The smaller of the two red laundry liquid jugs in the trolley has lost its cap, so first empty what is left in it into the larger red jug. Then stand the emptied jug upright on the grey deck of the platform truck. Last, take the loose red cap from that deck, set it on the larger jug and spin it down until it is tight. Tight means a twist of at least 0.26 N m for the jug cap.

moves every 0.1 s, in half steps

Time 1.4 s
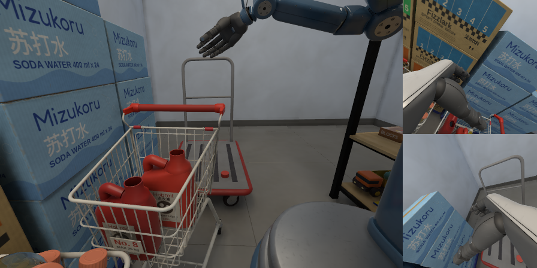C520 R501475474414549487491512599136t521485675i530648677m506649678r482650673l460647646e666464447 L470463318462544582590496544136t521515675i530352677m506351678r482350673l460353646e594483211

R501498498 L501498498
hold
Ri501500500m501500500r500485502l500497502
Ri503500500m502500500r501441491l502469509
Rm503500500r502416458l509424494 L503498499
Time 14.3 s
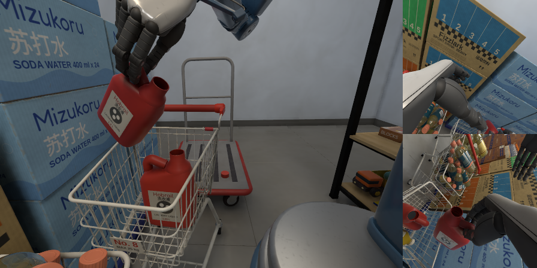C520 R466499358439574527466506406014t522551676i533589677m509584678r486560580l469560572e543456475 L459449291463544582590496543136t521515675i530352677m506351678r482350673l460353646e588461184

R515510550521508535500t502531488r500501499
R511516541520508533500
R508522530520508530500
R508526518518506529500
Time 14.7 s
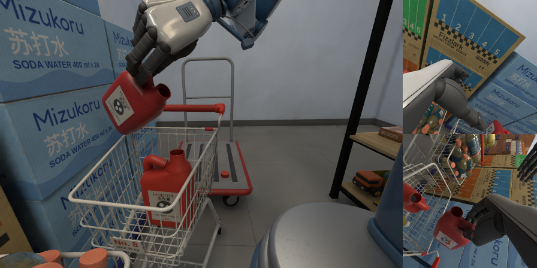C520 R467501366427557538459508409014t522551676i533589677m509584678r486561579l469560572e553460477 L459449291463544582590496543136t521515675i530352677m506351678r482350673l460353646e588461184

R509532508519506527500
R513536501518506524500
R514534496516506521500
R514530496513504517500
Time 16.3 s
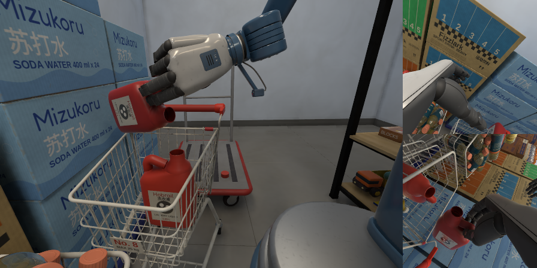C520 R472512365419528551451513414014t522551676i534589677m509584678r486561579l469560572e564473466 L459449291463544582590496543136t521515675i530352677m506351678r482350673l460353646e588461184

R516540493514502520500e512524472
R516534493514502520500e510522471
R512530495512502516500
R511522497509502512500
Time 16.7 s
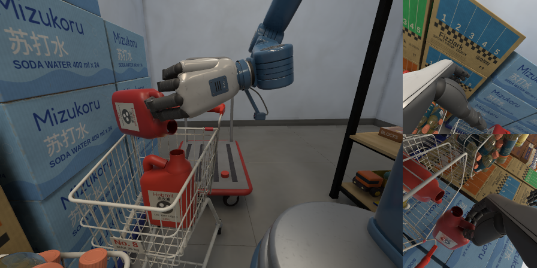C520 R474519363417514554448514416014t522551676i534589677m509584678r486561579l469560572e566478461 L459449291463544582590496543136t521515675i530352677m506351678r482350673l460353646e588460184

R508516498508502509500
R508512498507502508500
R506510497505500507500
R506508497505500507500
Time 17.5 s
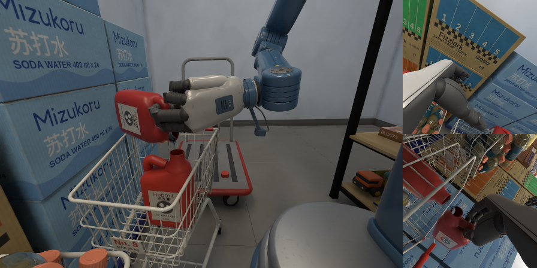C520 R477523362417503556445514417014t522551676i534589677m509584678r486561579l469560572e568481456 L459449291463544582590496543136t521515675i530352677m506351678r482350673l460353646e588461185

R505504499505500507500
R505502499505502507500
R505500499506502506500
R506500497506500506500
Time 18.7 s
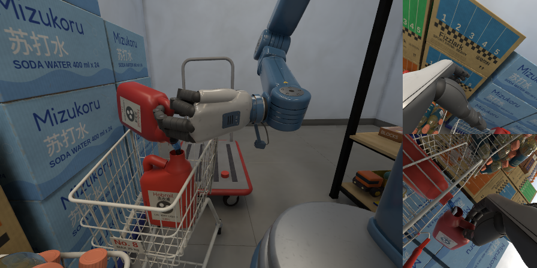C520 R479523360418487556443515419014t522551676i534589677m509584678r486561579l469560572e569484451 L459449291463544582590496543136t521515675i530352677m506351678r482350673l460353646e588461185

R505498499506500506500t501529489m498482491
R506500497506500506500
R505498499505500507500
R507500500505500507500
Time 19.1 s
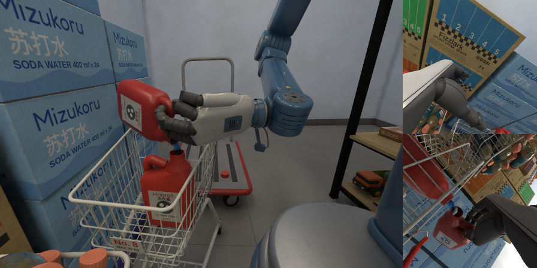C520 R480523359419482555442515420014t522551676i533589677m508584678r486561579l469560572e569485450 L459449291463544582590496543136t521515675i530352677m506351678r482350673l460353646e588461185

R505498499505500507500
R506498497505500507500
R506496497505502507500
R506496497506502506500
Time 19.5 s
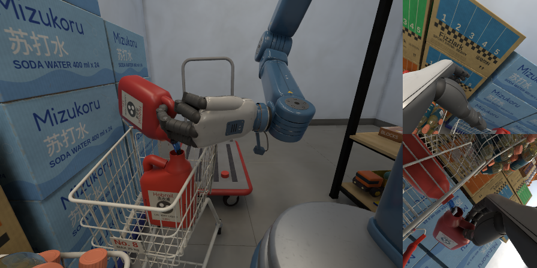C520 R481523358420477555441515421014t522551676i533589677m508584678r486561579l469560572e570486448 L459449291463544582590496543136t521515675i530352677m506351678r482350673l460353646e588461185

R506498497506500506500
R505498499505500507500e491500495
R505498499503500506500
R505498499503500506500
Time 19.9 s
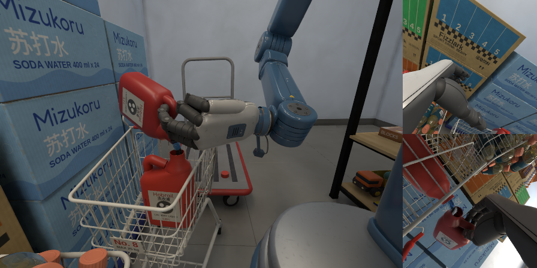C520 R482523358421473555441515421014t522551676i533589677m508584678r486561579l469560572e569486447 L459449291463544582590496544136t521515675i530352677m506351678r482350673l460353646e588461185

R505498499506500506500
R505498499505500507500
R505498499505500507500
R506498497505500507500
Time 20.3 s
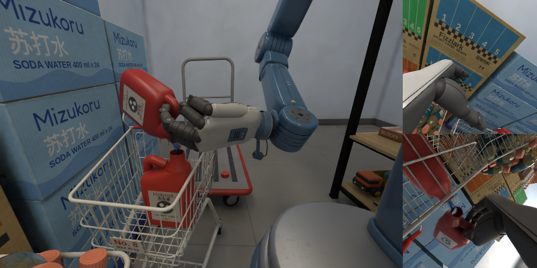C520 R483523357422468553440515421014t522551676i533589677m508584678r486561579l469560572e569487446 L459449291463544582590496543136t521515675i530352677m506351678r482350673l460353646e588461185

R506498497506500506500
R506498497506502506500
R508498498505502507500
R509498496506500510500
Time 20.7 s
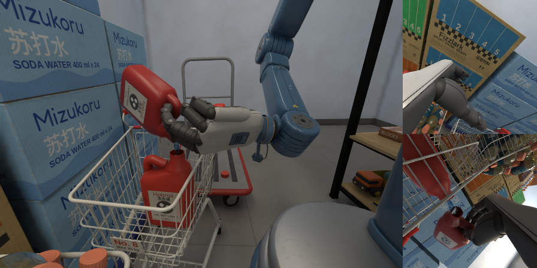C520 R485522356424462553439515423014t522551676i533589677m508584678r486561579l469560572e569488444 L459449291463544582590496543136t521515675i530352677m506351678r482350673l460353646e588461185

R510500494509500512500
R511498493511500513500
R511498493513500514500
R511500493512500516500
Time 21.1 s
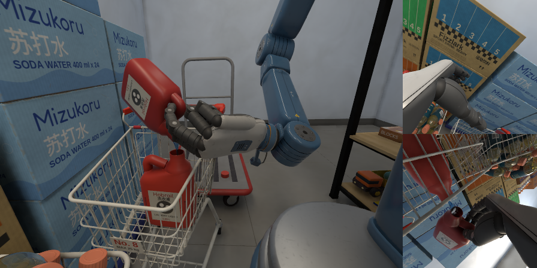C520 R487522354428452550437515423014t522551676i533589677m508584678r486561579l469560572e569489441 L459449291463544582590496544136t521515675i530352677m506351678r482350673l460353646e588461185

R510500494512500516500
R510500494509502512500
R509498496507502508500
R506498497504500505500
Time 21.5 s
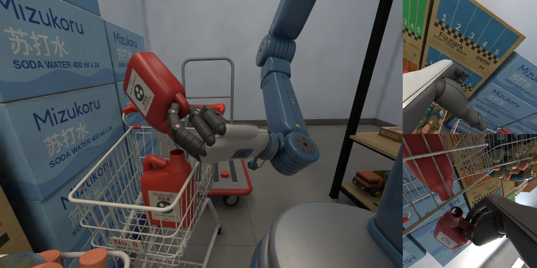C520 R489522353432444547436514425014t522551676i533589677m508584678r486561579l469560572e568490438 L459449291463544582590496543136t521515675i530352677m506351678r482350673l460353646e588461185

hold
Rt502528489i498484494m499482490
hold
hold
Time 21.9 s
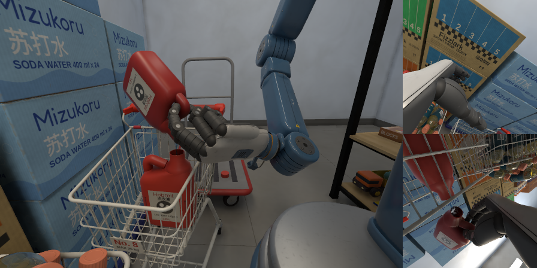C520 R489522353432443547436514425014t521550676i533588677m508583677r486561579l469560572e568490438 L459449291463544582590496543136t521515675i530352677m506351678r482350673l460353646e588461185

hold
hold
hold
hold
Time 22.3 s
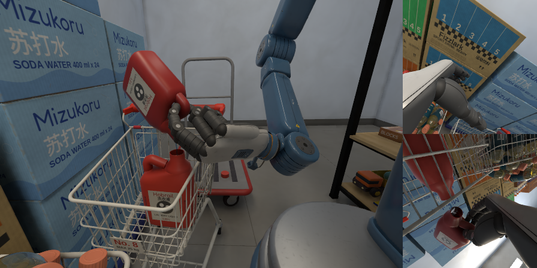C520 R489522353432443547436514425014t521550676i533588677m508583677r486561579l469560572e568490438 L459449291463544582590496543136t521515675i530352677m506351678r482350673l460353646e588461185

hold
hold
hold
hold
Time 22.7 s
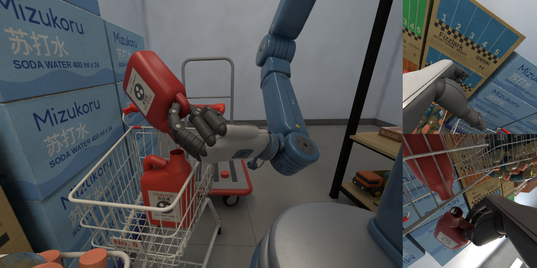C520 R489522353432443547436514425014t521550676i533588677m508583677r486561579l469560572e568490438 L459449291463544582590496543136t521515675i530352677m506351678r482350673l460353646e588461185

hold
hold
hold
hold
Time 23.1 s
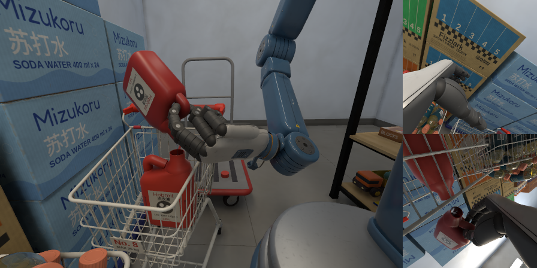C520 R489522353432443547436514425014t521550676i533588677m508583677r486561579l469560572e568490438 L459449291463544582590496543136t521515675i530352677m506351678r482350673l460353646e588461185

hold
hold
hold
hold
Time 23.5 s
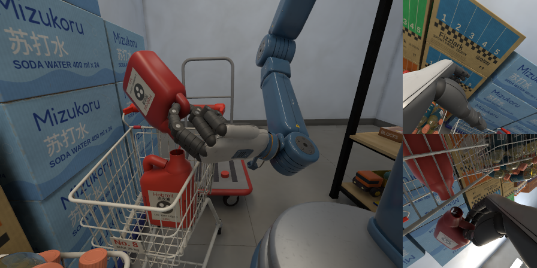C520 R489522353432443547436514425014t521550676i533588677m508583677r486561579l469560572e568490438 L459449291463544582590496543136t521515675i530352677m506351678r482350673l460353646e588461185

hold
hold
hold
hold
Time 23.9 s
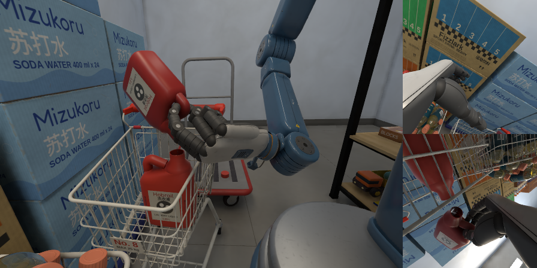C520 R489522353432443547436514425014t521550676i533588677m508583677r486561579l469560572e568490438 L459449291463544582590496543136t521515675i530352677m506351678r482350673l460353646e588461185

hold
hold
R504502498503500506500
R506504497507502511500
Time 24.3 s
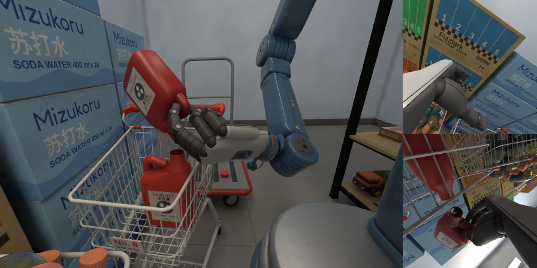C520 R489522352434441546436514425014t521550676i533588677m508583677r486561579l469560572e568490437 L459449291463544582590496543136t521515675i530352677m506351678r482350673l460353646e588461185

R507506495510502515500
R507504495511500513500
R507504495509500512500
R505502499507500508500
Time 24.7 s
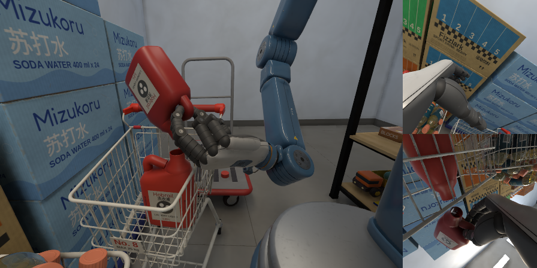C520 R491523351439433542434513426014t521550676i533588677m508583677r486561579l469560572e567491433 L459449291463544582590496544136t521515675i530352677m506351678r482350673l460353646e588461185

R503502499504500505500
R502500501502500504500
hold
hold
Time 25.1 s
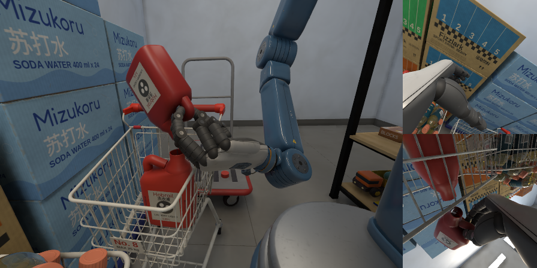C520 R491523351441431541434513426014t521550676i533588677m508583677r486561579l469560572e567491432 L459449291463544582590496543136t521515675i530352677m506351678r482350673l460353646e588461185

hold
hold
hold
hold
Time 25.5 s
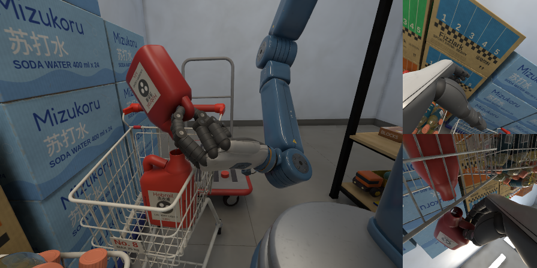C520 R491523351441431541434513426014t521550676i533588677m508583677r486561579l469560572e567491432 L459449291463544582590496543136t521515675i530352677m506351678r482350673l460353646e588461185

hold
hold
hold
hold
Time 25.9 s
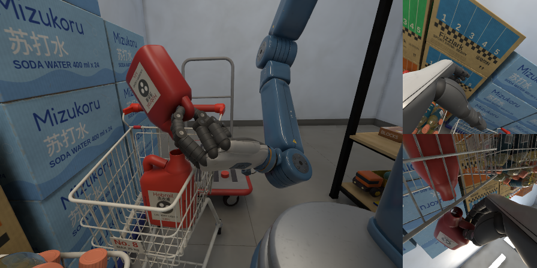C520 R491523351441431541434513426014t521550676i533588677m508583677r486561579l469560572e567491432 L459449291463544582590496543136t521515675i530352677m506351678r482350673l460353646e588461185

hold
hold
hold
hold
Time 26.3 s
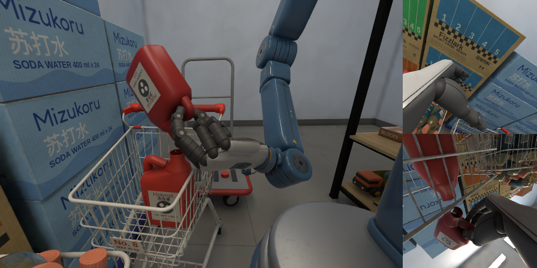C520 R491523351441431541434513426014t521550676i533588677m508583677r486561579l469560572e567491432 L459449291463544582590496543136t521515675i530352677m506351678r482350673l460353646e588461185

hold
hold
hold
hold
